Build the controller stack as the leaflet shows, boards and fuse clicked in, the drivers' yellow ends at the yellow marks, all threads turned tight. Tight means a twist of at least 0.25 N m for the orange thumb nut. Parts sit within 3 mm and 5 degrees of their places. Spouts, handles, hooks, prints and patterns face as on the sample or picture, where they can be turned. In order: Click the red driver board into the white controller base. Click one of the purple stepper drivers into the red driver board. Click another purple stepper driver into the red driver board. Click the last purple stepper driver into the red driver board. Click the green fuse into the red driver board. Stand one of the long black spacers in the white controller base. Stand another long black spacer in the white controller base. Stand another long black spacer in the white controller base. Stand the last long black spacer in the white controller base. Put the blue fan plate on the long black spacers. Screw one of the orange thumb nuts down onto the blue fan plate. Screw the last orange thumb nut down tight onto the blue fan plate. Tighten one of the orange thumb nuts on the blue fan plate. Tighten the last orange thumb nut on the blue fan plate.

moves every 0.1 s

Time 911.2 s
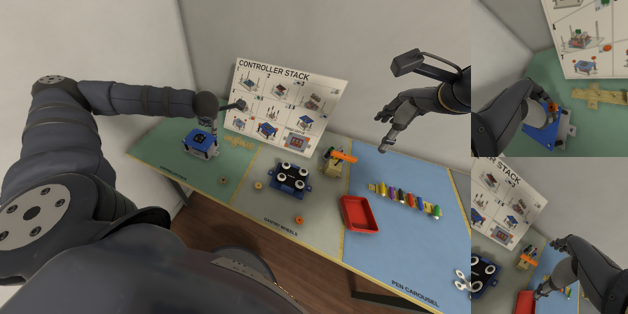C553 R591566319500600500545500589096t515488623i521606624m504606625r487607622l472604602e630553244 L480611365500600500523500403010t515470624i515436625m506455564r490459558l479459552e406551327 E527553

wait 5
L500500500
L500502499
L500504499
L500505499
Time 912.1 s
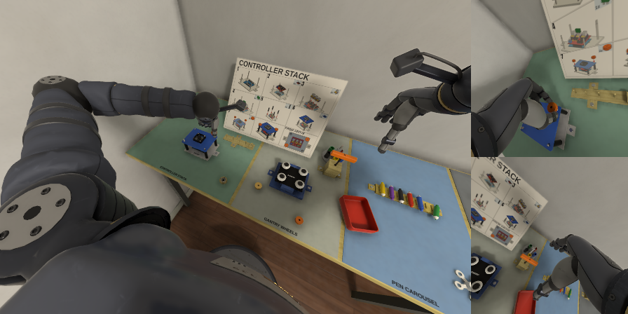C553 R591566319500600500545500589096t515488623i521606624m504606625r487607622l472604602e630553244 L480612364500600500524500403010t515470624i515436625m506455564r490459558l479459552e406551328 E527553

L500506500
L500506500
L500505500
L500503500501502500500
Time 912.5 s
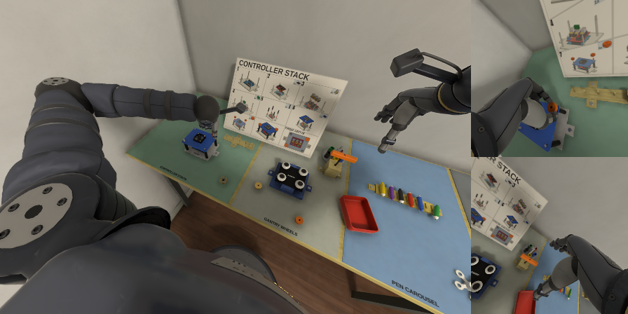C553 R591566319500600500545500589096t515488623i521606624m504606625r487607622l472604602e630553244 L480614364500600500524500403010t515470624i515436625m506455564r490459558l479459552e406552328 E527553

L500501500501512500500
L500500500500523501500
L500500500500531500500
L500500500500535500500
